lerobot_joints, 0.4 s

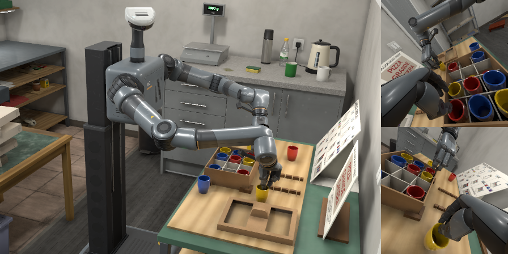R joints 57 43 -33 57 94 -82 -59, 681 -240 72, -5 5 -100, 27 96 3, 0, tips 17 37 123, 24 53 125, 6 53 124, -13 40 67. L joints 59 42 -52 97 83 -59 -11, 594 -18 114, -3 -10 -99, -35 93 -9, 24, tips 16 -26 123, 25 -67 124, 6 -67 124, -13 -41 66. Torso joints 636. Base. Camera 824 -1721 878, -27 89 -37, 95 31 5
{"right_j1.pos": 56.9, "right_j2.pos": 42.7, "right_j3.pos": -33.1, "right_j4.pos": 57.1, "right_j5.pos": 94.3, "right_j6.pos": -81.6, "right_j7.pos": -59.4, "right_grip.pos": 0, "right_thumb_x.pos": 16.7, "right_thumb_y.pos": 36.9, "right_thumb_z.pos": 123.5, "right_index_x.pos": 24.0, "right_index_y.pos": 52.7, "right_index_z.pos": 124.9, "right_middle_x.pos": 5.6, "right_middle_y.pos": 52.7, "right_middle_z.pos": 124.3, "right_ring_x.pos": -13.1, "right_ring_y.pos": 40.3, "right_ring_z.pos": 66.7, "left_j1.pos": 59.2, "left_j2.pos": 42.3, "left_j3.pos": -52.2, "left_j4.pos": 97.3, "left_j5.pos": 83.4, "left_j6.pos": -59.0, "left_j7.pos": -11.1, "left_grip.pos": 25, "left_thumb_x.pos": 16.3, "left_thumb_y.pos": -26.4, "left_thumb_z.pos": 123.3, "left_index_x.pos": 25.4, "left_index_y.pos": -67.2, "left_index_z.pos": 124.4, "left_middle_x.pos": 5.6, "left_middle_y.pos": -66.9, "left_middle_z.pos": 124.5, "left_ring_x.pos": -13.1, "left_ring_y.pos": -40.6, "left_ring_z.pos": 66.4, "t1.pos": 635.7, "forward.pos": 0.0, "left.pos": 0.0, "turn_left.pos": 0.0}

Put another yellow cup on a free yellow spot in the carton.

{"right_j1.pos": 57.1, "right_j2.pos": 42.8, "right_j3.pos": -33.0, "right_j4.pos": 57.3, "right_j5.pos": 94.4, "right_j6.pos": -81.8, "right_j7.pos": -59.1, "right_grip.pos": 0, "right_thumb_x.pos": 19.9, "right_thumb_y.pos": 61.0, "right_thumb_z.pos": 113.1, "right_index_x.pos": 23.0, "right_index_y.pos": 39.0, "right_index_z.pos": 118.9, "right_middle_x.pos": 5.6, "right_middle_y.pos": 40.7, "right_middle_z.pos": 118.1, "right_ring_x.pos": -13.2, "right_ring_y.pos": 40.4, "right_ring_z.pos": 61.7, "left_j1.pos": 60.4, "left_j2.pos": 43.1, "left_j3.pos": -50.2, "left_j4.pos": 87.1, "left_j5.pos": 84.4, "left_j6.pos": -59.6, "left_j7.pos": -13.3, "left_grip.pos": 25, "left_thumb_x.pos": 16.4, "left_thumb_y.pos": -26.0, "left_thumb_z.pos": 123.4, "left_index_x.pos": 25.6, "left_index_y.pos": -67.7, "left_index_z.pos": 124.4, "left_middle_x.pos": 5.6, "left_middle_y.pos": -66.9, "left_middle_z.pos": 124.5, "left_ring_x.pos": -13.3, "left_ring_y.pos": -40.5, "left_ring_z.pos": 66.1, "t1.pos": 635.7, "forward.pos": 0.0, "left.pos": 0.0, "turn_left.pos": 0.0}
